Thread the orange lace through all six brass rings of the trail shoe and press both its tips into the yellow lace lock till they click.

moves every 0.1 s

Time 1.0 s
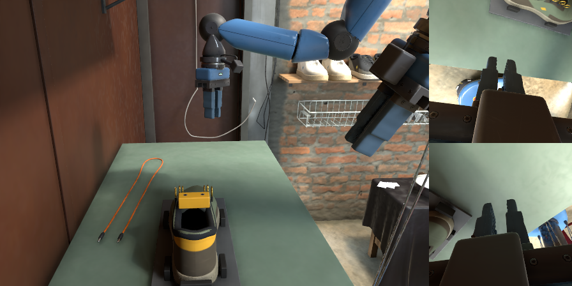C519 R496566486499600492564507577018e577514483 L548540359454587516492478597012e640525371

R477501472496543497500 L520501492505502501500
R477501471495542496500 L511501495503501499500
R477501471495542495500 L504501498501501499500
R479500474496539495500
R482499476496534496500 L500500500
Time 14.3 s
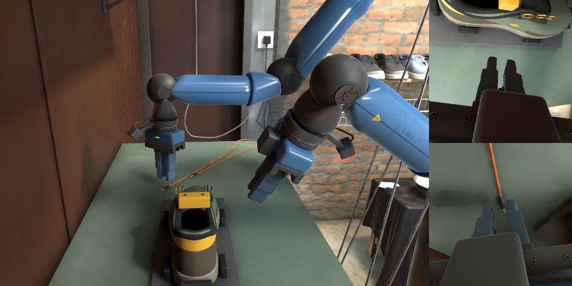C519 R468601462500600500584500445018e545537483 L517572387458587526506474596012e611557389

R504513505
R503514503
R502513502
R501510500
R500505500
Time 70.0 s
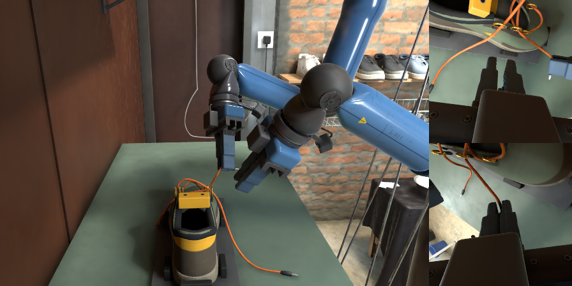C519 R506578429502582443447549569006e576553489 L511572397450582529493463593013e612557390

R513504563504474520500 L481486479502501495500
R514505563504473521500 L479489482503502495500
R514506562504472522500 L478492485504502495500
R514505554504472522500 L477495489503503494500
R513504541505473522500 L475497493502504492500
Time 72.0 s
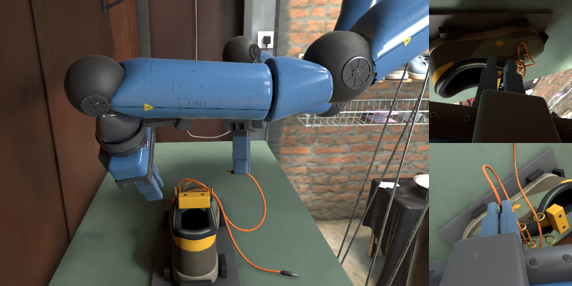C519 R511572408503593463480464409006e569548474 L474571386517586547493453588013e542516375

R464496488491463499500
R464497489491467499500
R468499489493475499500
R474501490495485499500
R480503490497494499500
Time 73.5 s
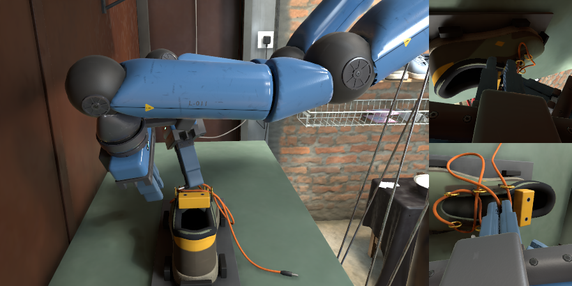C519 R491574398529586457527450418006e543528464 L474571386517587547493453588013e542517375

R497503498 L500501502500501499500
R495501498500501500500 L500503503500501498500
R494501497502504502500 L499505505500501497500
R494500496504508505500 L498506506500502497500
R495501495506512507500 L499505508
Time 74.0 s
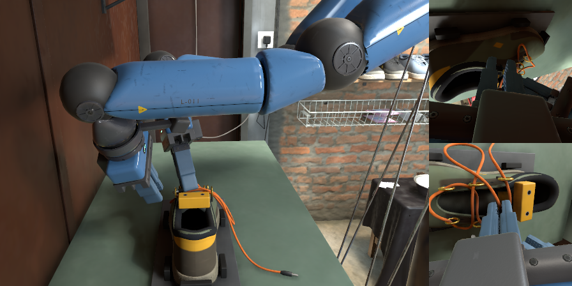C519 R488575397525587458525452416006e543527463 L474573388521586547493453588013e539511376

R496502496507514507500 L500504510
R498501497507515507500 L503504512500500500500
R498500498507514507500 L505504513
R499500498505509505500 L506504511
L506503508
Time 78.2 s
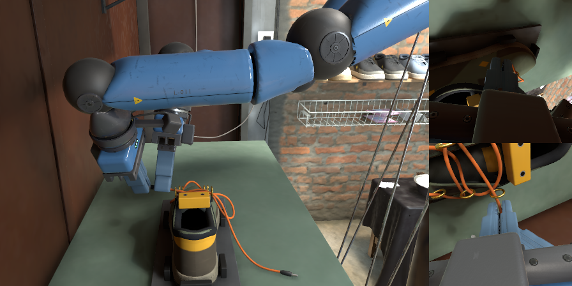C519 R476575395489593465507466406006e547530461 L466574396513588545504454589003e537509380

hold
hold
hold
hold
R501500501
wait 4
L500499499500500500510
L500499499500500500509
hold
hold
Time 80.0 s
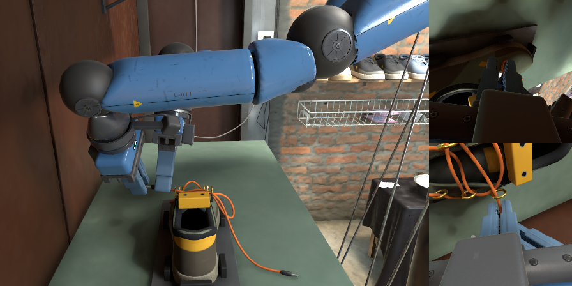C519 R476575395489593465506466406006e547530461 L466572394511585551504448585012e537508378

R496499512497506493500 L500492490509497503500
R492499521495511488500 L505493488505496504500
R489499527493516484500 L510494488500495504500
R487499532493521483500 L517495487497494504500
R482498538494530485500 L522494485496493504500
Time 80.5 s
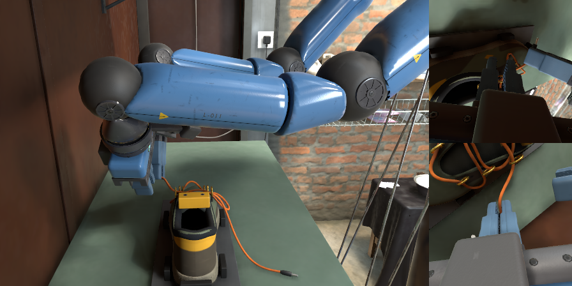C519 R470574409501590457469459414006e541529468 L471569387500584554501446584012e547523374

R476499543495538488500 L526495483495493504500
R474499544495542489500 L525495483495492505500
R475499541496542489500 L522496485495493507500
R480500532496539489500 L517497487495499510500
R486500522496535490500 L513497489495507514500
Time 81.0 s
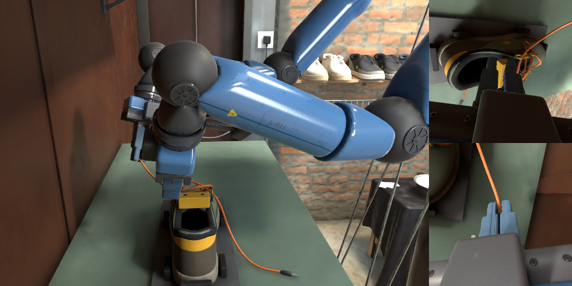C519 R457574429486588454412468466006e541533479 L483567379483587545502454589012e564539375

R492499511495528493500 L510497490495513519500
R498498500492521497500 L509497491495517523500
R507495488484518502500 L509497492495520526500
R514490476477519506500 L509497492495520526500
R524485461472522508500 L507497493495519524500
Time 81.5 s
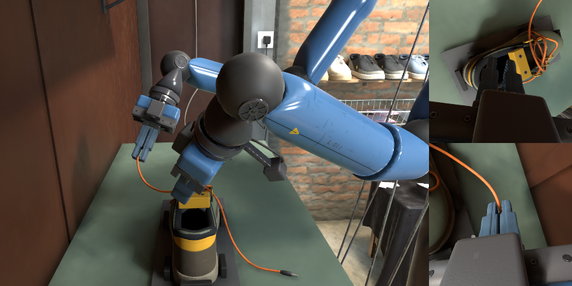C519 R459571424465572441407466514006e552542483 L487565375460579546548475584012e579547376

R531481450468524509500 L505498495495516522500
R533481448466525509500 L504499496497512516500
R530483453468524509500 L503499497498508510500
R522488468477517507500 L501499498499503505500
R514493481485510505500
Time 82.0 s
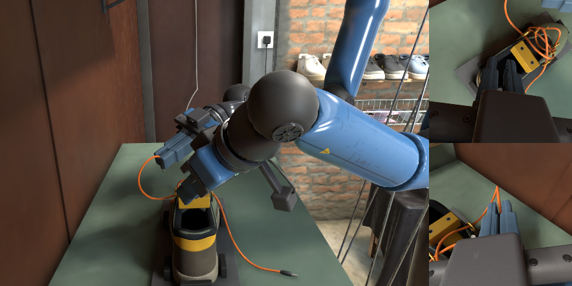C519 R474563402432532434427476564006e580554484 L489564373451571550565492576012e585550376

R509496487489507503500 L499501501500500500500
R508497488490507503500
R508496488491508503500
R509496488491508503500
R509496489490507503500
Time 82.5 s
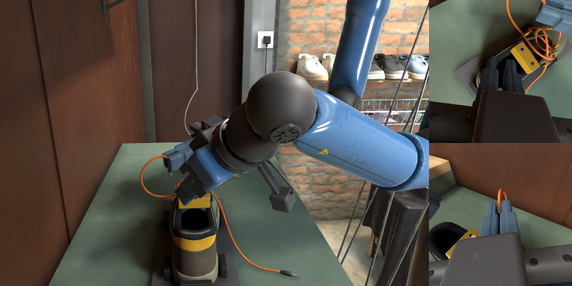C519 R479561395421516440438485577006e584554484 L489565373451571550565492576012e585550376

R509497490491506502500
R508499491492506502500
R507498492492506502500
R507498491492505502500
R507498491492505502500
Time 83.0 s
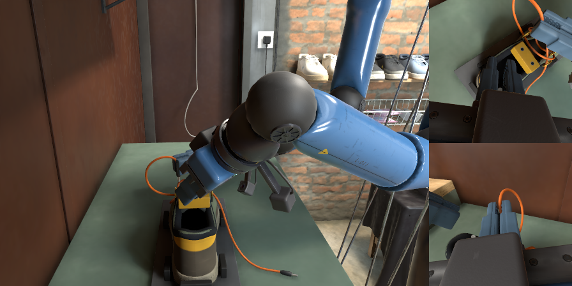C519 R483560390415504447447496585006e586554482 L489565373451572550565492576012e585550376

R508500492494505502500
R508503492495504501500
R505504495497502501500
R502502498
hold
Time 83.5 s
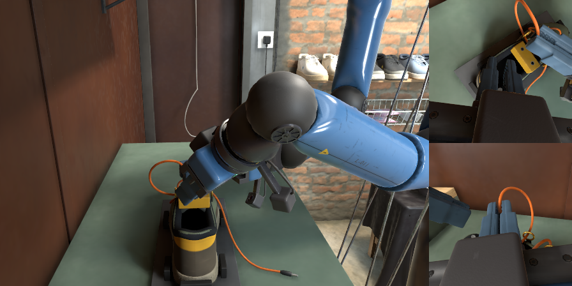C519 R486561387413500451451500587006e586554479 L489565373451571550565491576012e585550376

hold
R500503500500500499500
R500506499501500498500
R500506499
R500505500
R500504500
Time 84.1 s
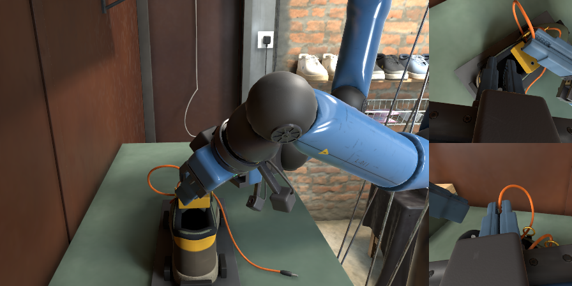C519 R486564387413502451451500587006e586554479 L489565373451571550565491576012e585550376

R500504500
R500505500
R500505501
hold
hold
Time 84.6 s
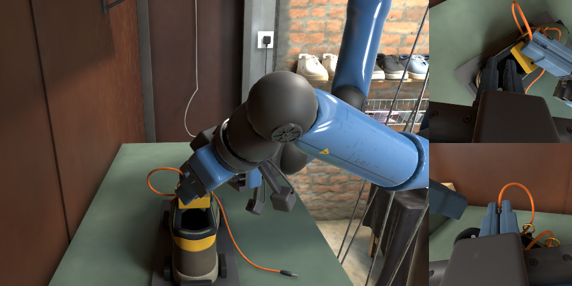C519 R486565387413501451451500587006e585554478 L489565373451571550565492576012e585550376

hold
R500506500
R500509500
R500510500
R500512501
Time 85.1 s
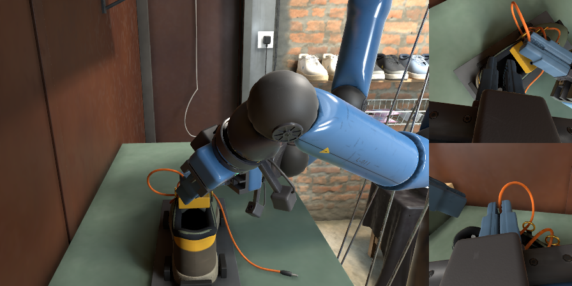C519 R486567387413500451451500587006e585553478 L489564373451571550565492576012e585550376

R499512501501500498500
R499510500
L499500500
R500509500
R499506500
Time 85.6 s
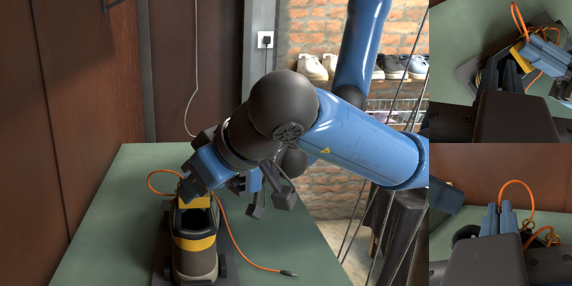C519 R486567387413500451451500587006e585553478 L489564373451571550565492576012e585550376

R500503500
R500501500
R500499500
hold
R500498501
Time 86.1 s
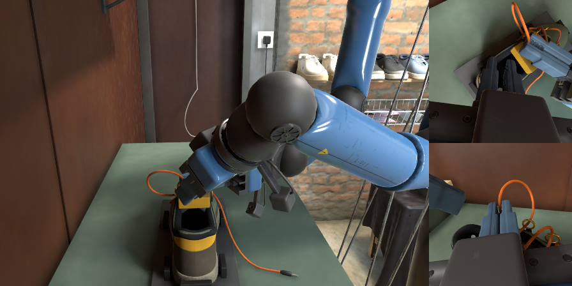C519 R486567387413502451451500587006e585554478 L489565373451571550565491576012e585550376

hold
R500498500
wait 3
R500499500
R500499500500500500510
hold
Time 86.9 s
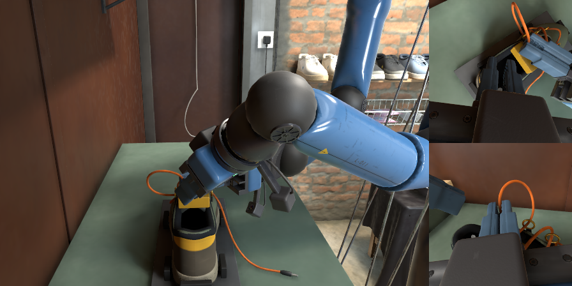C519 R486567387413502451451500587006e585554478 L489565373451571550565491576012e585550376

hold
hold
hold
hold
R502501501 L502500500500500499506
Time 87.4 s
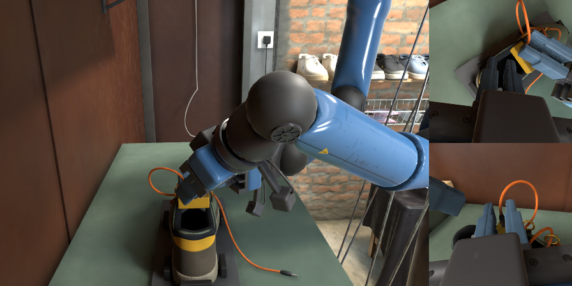C519 R486567387413502451451500587016e585554478 L489565373451571550565492576012e585550376

R508499505 L511500501500497497500
R514497508500500499500 L520501501500494495500
R511497509499499494500 L528502502500491493500
R505498508498498489500 L531503502500490492500
R502499508498497487500 L532505502500490492500
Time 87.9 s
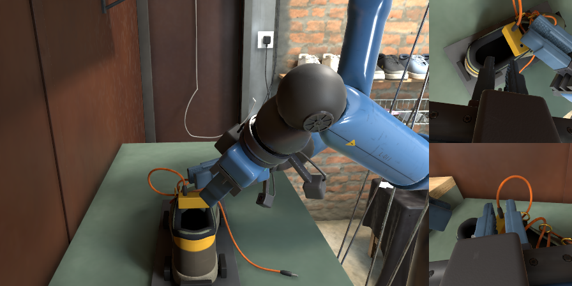C519 R490566391414509450450505587016e589555483 L500565374453576544554485583018e593553380

R501500508499497485500 L529507501500489491500
R501501507499497484500 L526510501500489490500
R501501506498496483500 L523511502500489490500
R501501507498496483500 L524511502499489490500
R502500507498496483500 L524510501499489490500
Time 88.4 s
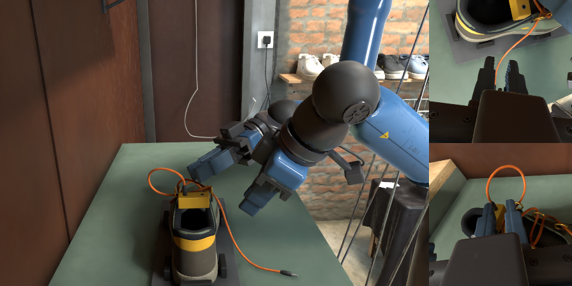C519 R490567395424533444449523583016e589556486 L515571375459584534532478592018e604556385

R502501509498495478500 L524520504494494487500
R501502511497494469500 L524535507485503482500
R501501511496492464500 L521544510480510480500
R501501510496492464500 L514547512481512481500
R501502508497493468500 L508543511484510485500
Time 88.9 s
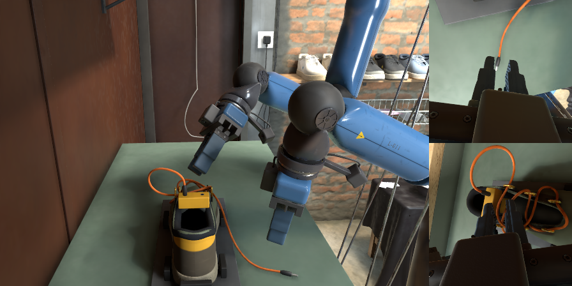C519 R491567401459563434461553575016e578553483 L526590379489599511532493594018e607556389

R501501505498495476500 L504532508489507490500
R501500502499497485500 L502519505493505494500
R501500501500499493500 L501508502
hold
hold
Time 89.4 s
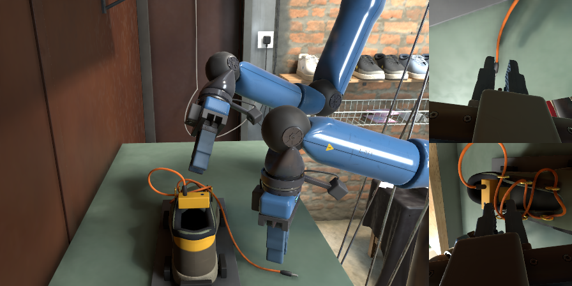C519 R491568402479570432472563573016e570550480 L527600382500600500539500592018e605556390

R500499500500500500500 L500499501500500500500
hold
L500501499
R500500500 L502505497500498500500
L504510496500496500500
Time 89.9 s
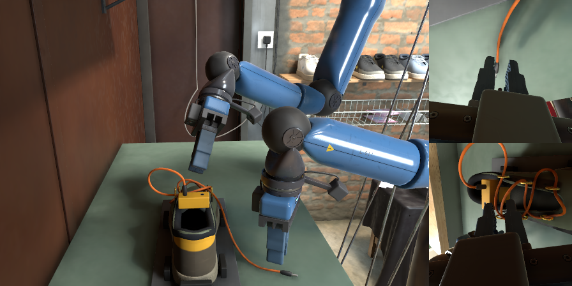C519 R491567402479570432472563573016e570550480 L527601381500600500538500593018e606556390

L504513496500496500500
L502514497500496500500
L501512498
L501509500
hold
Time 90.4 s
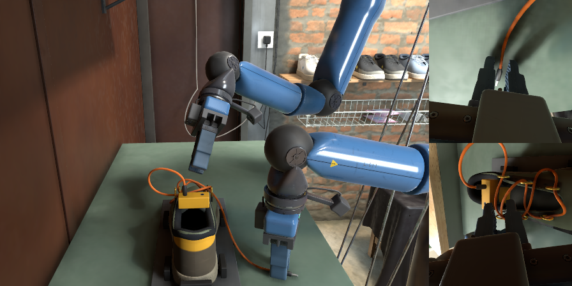C519 R491567402479570432472563573016e570550480 L529607380500600500533500594018e607556390

L500501500
L500500500500500500482
hold
hold
hold
hold
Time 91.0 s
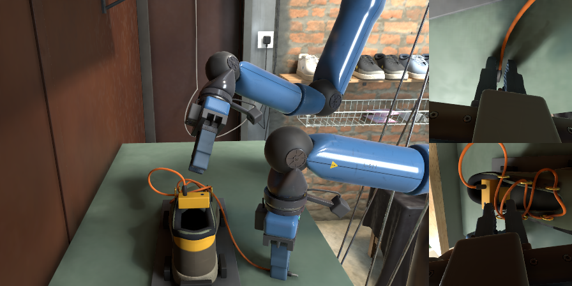C519 R491567402479570432472563573016e570550480 L529608380500600500533500594007e607556390

hold
hold
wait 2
L500490502500500502500
L499478505501500505500
L498466510504500512500
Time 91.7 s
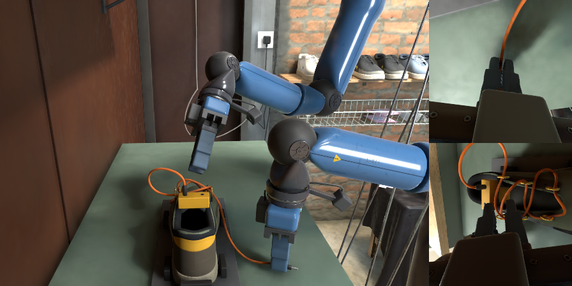C519 R491568402479570432472563573016e570550480 L528603381496600500533501594006e609557390

L497457517508501520500
L494452525512502530500
L489450532516502537500
L484452534518502540500
L481456531518503540500
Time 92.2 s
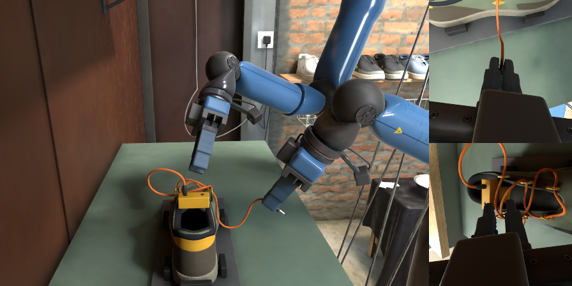C519 R492567402479570432472563573016e570550480 L523578395444580522536499593006e631556393

L477463520517503539500
L472469507517502538500
L463476492515501534500
L454482479512500530500
L455488476510500524500
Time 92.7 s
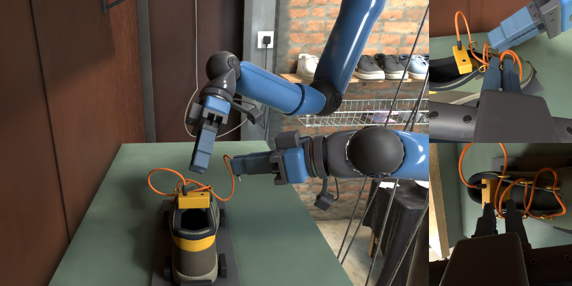C519 R492567402479570432472563573016e570550480 L505562396411521540541499591006e634555396

L464493478508499519500
L476500484505499512500
L486505490502499505500
L494505495
L499502498500500500500
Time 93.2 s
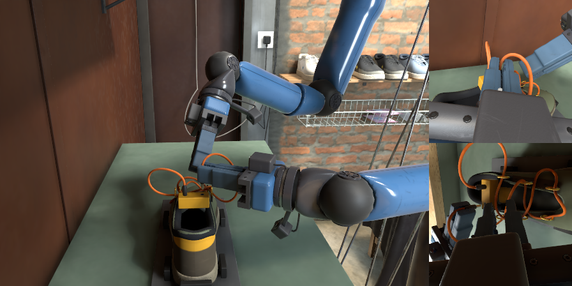C519 R491567402479570432472563573016e570550480 L493562389408500540540500592006e622557393

hold
hold
L499502500501500501500
L499503500501500502500
L500504500
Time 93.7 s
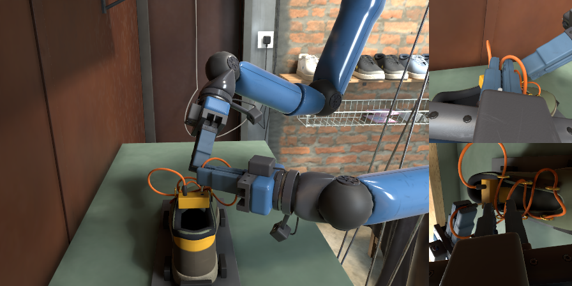C519 R491567402479570432472563573016e570550480 L493563388408499540540500592006e621557393

L501504501
L501504501
L500504500
L500505500
L500505500
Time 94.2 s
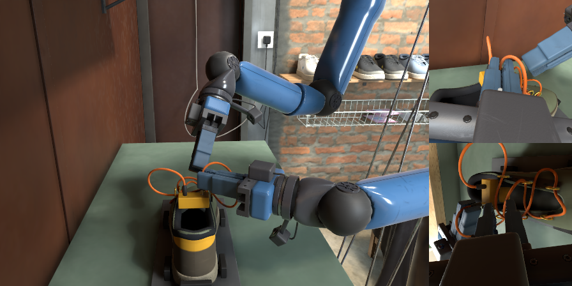C519 R492567402479570432472563573016e570550480 L493565389409498540540500591006e621557393

hold
hold
hold
L500505500
L500508500
L500510500
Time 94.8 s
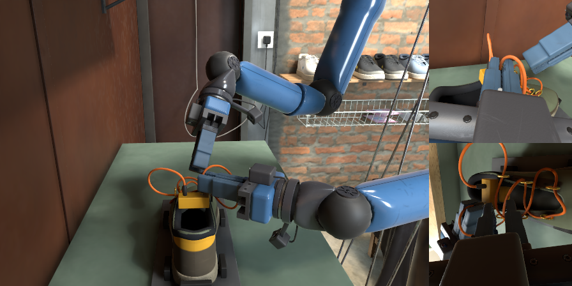C519 R492567402479570432472563573016e570550480 L493566389409497540540500592006e621557393

L499511500
L499512500
hold
L499509500
L499508500
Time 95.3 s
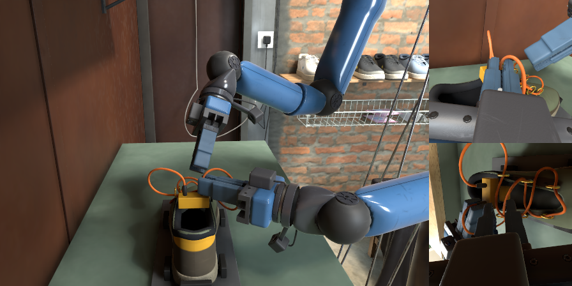C519 R492567402479570432472563573016e570550480 L493568389409496540540500591006e621557392

L499506500
L499503500
L499501500
L499499500
L500498500
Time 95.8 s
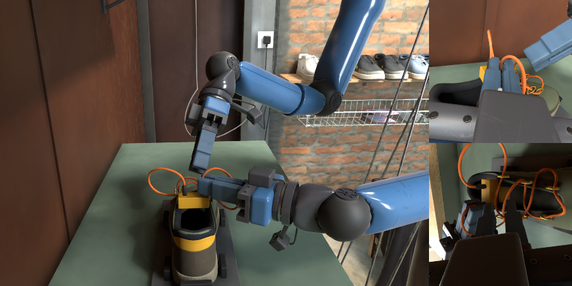C519 R491567402479570432472563573016e570550480 L493567389409499540540500591006e621557393

L500498500
hold
hold
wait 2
L500499500500500501510
hold
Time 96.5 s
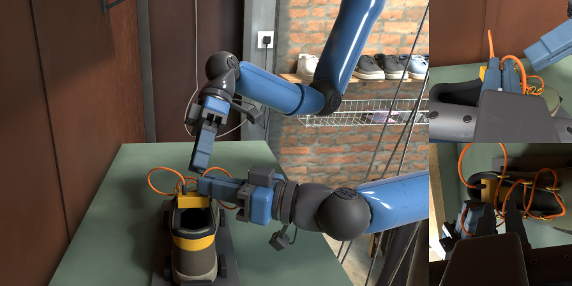C519 R491567402479570432472563573016e570550480 L493567389409498540540500592006e621557393

L501499500500500500500
hold
hold
L500501500
R501499501 L501501500
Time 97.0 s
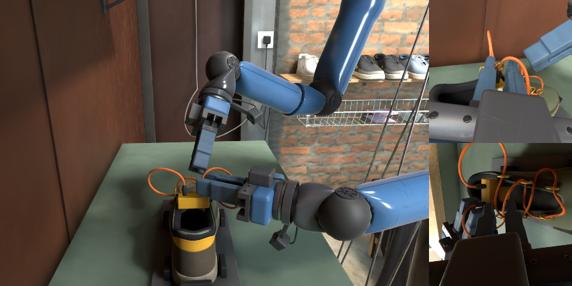C519 R492567402479570432472563573016e570550480 L493567389408498540540500592016e621557393

R504496509500500499500 L508498497
R508491519501500498500 L516496493500500499500
R514484532502501498500 L522493490498500492500
R519479541503501498540 L527490488496499484500
R519480542503501497540 L532486484494499477500
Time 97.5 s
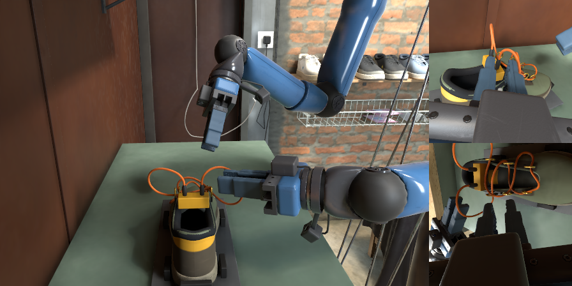C519 R498560417481573434475561575016e574552485 L504564384409515540540497592016e628556397

R517482538503500497540 L536483481493498472500
R513485532503500497540 L534481480492497470540
R510489524502500498540 L530479481492497469540
R506493514501500498540 L522480483493498472540
R502497506501500499538 L514485488495498479540
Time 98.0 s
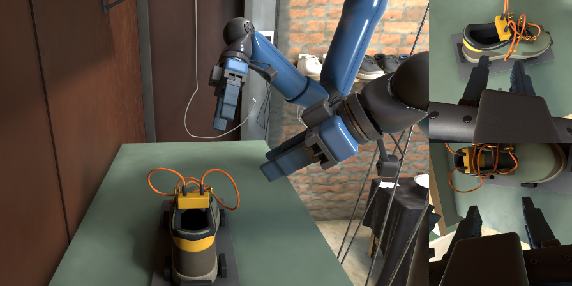C519 R503554431483576437477559577056e577553489 L521553374429563531532490594039e622557395

L507490494497499488540
L502495499498500495540
L500498501499500498535
hold
L500500500
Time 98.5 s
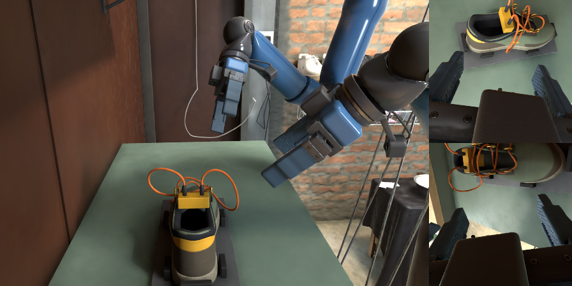C519 R503554431483576437477559577094e576553489 L522551373434569528530490595094e616557391

hold
hold
hold
hold
hold
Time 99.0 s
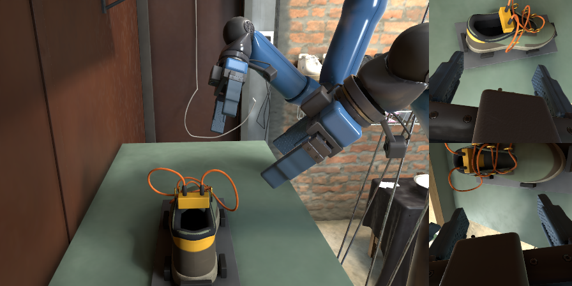C519 R503554431483576437477559577094e576553489 L522551373434569528530490595094e616557391

hold
hold
hold
hold
hold
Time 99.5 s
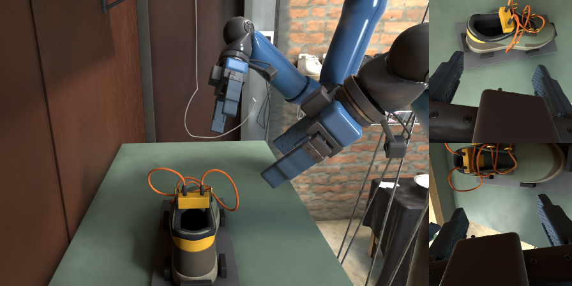C519 R503554431483576437477559577094e576553489 L522551373434569528530490595094e616557391

done
